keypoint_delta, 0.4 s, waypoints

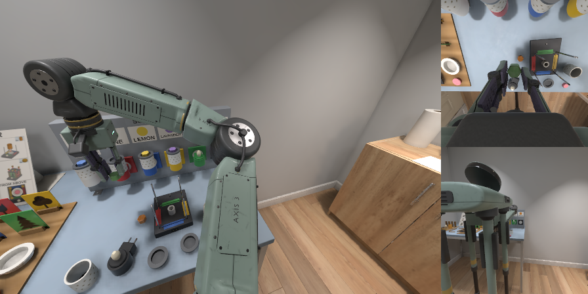R -312 275 332, -3 100 8, 95 0 30, 27. Base. Camera 499, 0 51 86, 100 0 0

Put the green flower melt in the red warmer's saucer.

R445500579504500503496500500 B500500500
